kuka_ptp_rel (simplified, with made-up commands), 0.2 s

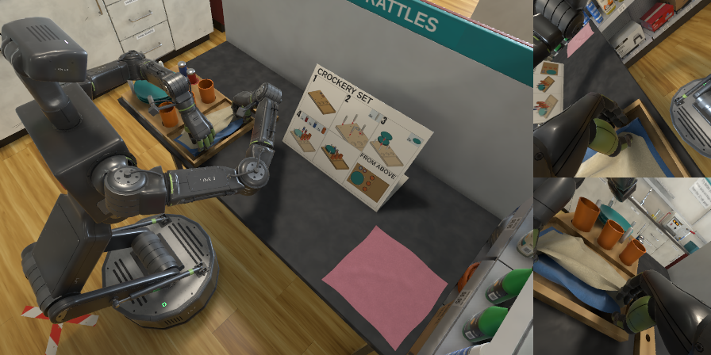R joints 70 22 -64 70 102 -72 -53, 531 -8 847, -2 14 -99, -5 99 14, 21, tips 15 29 124, 21 65 125, 4 65 125, -13 65 122, -27 67 110. L joints 69 26 -72 120 76 -78 3, 330 -15 847, -2 15 -99, -6 99 15, 21, tips 15 -29 124, 21 -64 125, 4 -65 125, -12 -65 122, -28 -67 109. Torso joints 321. Base. Camera 18 -760 1753, 37 44 -82, 76 -65 0

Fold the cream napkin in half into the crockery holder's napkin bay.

R: PTP_REL {A1 -0.03, A2 0.07, A3 0.04, A4 -0.01, A5 0.02, A6 -0.05, A7 -0.08}
L: PTP_REL {A1 0.03, A2 -0.26, A3 -0.07, A4 -0.04, A5 -0.12, A6 -0.03, A7 0.22}
L: GRIP(21.0)
